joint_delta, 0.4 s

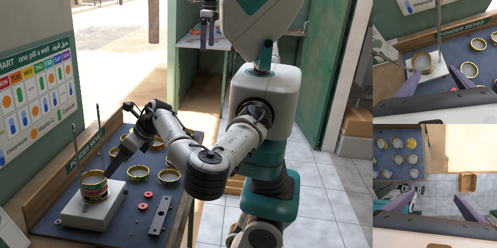R joints 165 53 -137 80 125 -116 18, 373 -415 1279, 0 0 -100, 0 -100 0, 128. L joints 122 85 -115 137 68 -71 55, 443 326 1030, 57 0 -82, -1 -100 0, 92. Torso joints 385. Base. Camera -41 1078 1596, 29 -86 -43, -94 -33 3

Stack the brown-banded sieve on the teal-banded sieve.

R500501500502500501501500 L489374480508504576518500 T501 B500500500
